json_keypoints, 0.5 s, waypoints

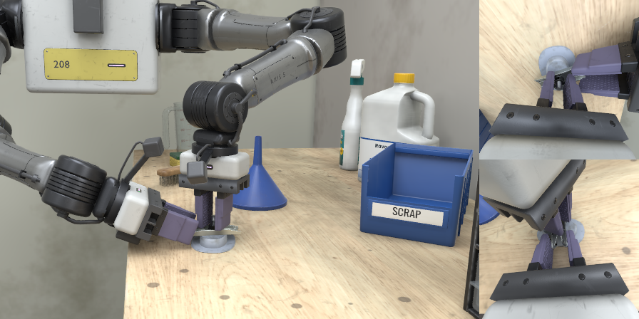R 564 219 26, -9 91 -39, 99 10 0, 26. L 559 262 37, 0 0 -100, -45 -89 0, 19. Camera 1316 222 277, -98 10 -19, 10 99 2
{"right": {"points": [575.1, 108.7, 73.6, 540.9, 216.2, 26.5, 587.1, 220.9, 26.5]}, "left": {"points": [559.1, 261.9, 157.3, 550.2, 244.4, 37.3, 567.9, 279.0, 37.3]}}

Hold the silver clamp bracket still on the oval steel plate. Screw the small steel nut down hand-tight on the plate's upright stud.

{"right": {"points": [574.8, 108.9, 73.6, 543.1, 216.6, 26.4, 584.5, 220.7, 26.4]}, "left": {"points": [559.2, 261.9, 156.8, 570.3, 245.8, 36.8, 548.1, 277.7, 36.7]}}
